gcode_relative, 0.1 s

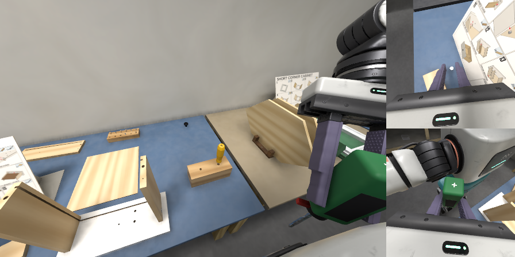R 158 -240 376, -54 46 -70, 64 77 1, 42. L 416 705 67, 1 53 -85, 100 -3 0, 30. Base. Camera 151 -26 567, 73 -23 -64, -30 -95 0

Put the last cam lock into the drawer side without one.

T1 G91 G1 X0.0 Y0.0 Z0.0 A0.0 B0.0 C0.0 S31.7
T2 G91 G1 X0.0 Y1.8 Z-8.9 A-0.3 B-0.2 C0.0 S30.0
